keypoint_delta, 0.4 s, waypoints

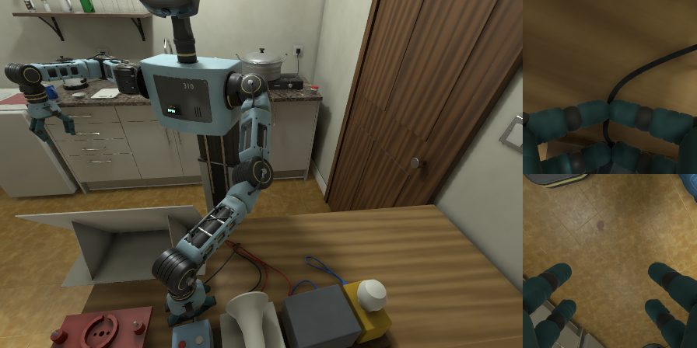R -770 437 799, -1 100 0, -49 0 -87, 64, tips 19 -40 131, 19 40 131, -19 40 131, -19 -39 131. L -171 665 270, -1 100 6, 89 -2 46, 0, tips 19 5 110, 19 -8 110, -19 -6 108, -19 9 108. Base. Camera 697, 1 61 79, 100 -2 0

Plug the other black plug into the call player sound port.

R500500500502500504498500497t500500500i500500500m500501500r500500500 L503500491504501502496501498t500495496i500508495m500504497r500495497 B500500500
